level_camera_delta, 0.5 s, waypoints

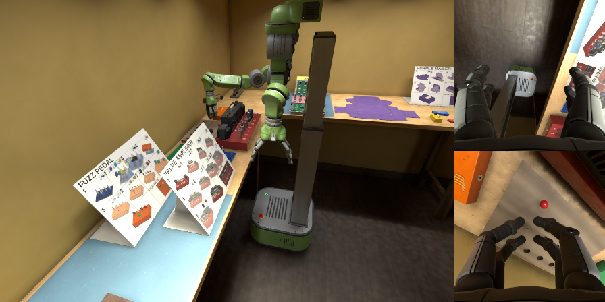R -129 635 1532, 1 100 -1, 36 -1 -93, 13, tips 19 -15 146, 18 15 147, -18 15 147, -18 -15 146. L 155 519 798, 0 100 0, -98 0 18, 126, tips 18 74 147, 18 -74 147, -18 -74 147, -18 74 147. Base. Camera 722, -2 51 86, 100 4 0

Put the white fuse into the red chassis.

R492526502500500502501t500500500i500500500m500500500r500500500 L500500500 B500500500
